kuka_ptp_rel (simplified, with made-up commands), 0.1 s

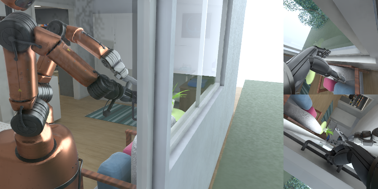R joints 13 -5 0 138 -86 -35 -32, 443 -181 1398, 89 -4 -45, 5 100 0, 0, tips 12 41 102, 18 42 106, 4 31 99, -9 34 100. L joints -37 24 -3 108 -58 41 71, 476 -23 1370, 0 0 -100, -100 0 0, 81, tips 13 10 103, 18 -89 104, 3 -89 105, -11 -90 102. Torso joints 387. Camera 142 -1086 1691, 32 91 -27, 94 -33 1

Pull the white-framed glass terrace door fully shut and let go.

R: PTP_REL {A1 -0.02, A2 -0.52, A3 0.01, A4 0.62, A5 0.19, A6 -0.01, A7 -0.19}
R: SET_thumb({thumb_x 1.2, thumb_y 2.3, thumb_z -2.7})
R: SET_index({index_x -0.4, index_y 1.8, index_z 1.7})
L: PTP_REL {A1 -0.01, A2 -0.06, A3 -0.02, A4 0.07, A5 -0.03, A6 -0.02, A7 0.03}
